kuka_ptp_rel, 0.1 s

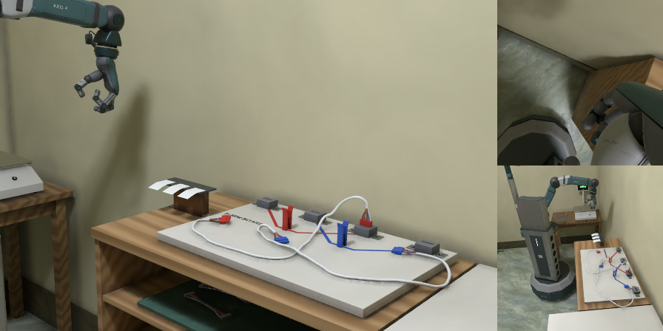R joints 72 22 78 90 20, 226 -421 249, -2 72 -69, -6 -69 -72, 24, tips 17 20 107, 16 74 108, 6 44 74. Torso joints 478. Base. Camera -1487 28 505, 85 -47 -24, -48 -88 2

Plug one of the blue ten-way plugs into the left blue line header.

PTP_REL {A1 -0.05, A2 0.00, A3 0.01, A4 -0.01, A5 0.06}
GRIP(24.1)
SET_base({forward 6.2, left -0.2, turn_left -3.31})
